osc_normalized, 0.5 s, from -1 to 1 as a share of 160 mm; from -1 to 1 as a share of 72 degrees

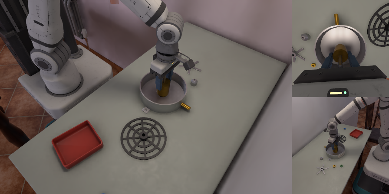R 449 208 72, 0 0 -100, 0 -100 0, 47. Camera 719 -205 604, -40 47 -79, 75 66 1

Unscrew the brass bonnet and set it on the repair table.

[0.000, 0.001, 0.000, -0.001, 0.000, 0.161, -0.04]
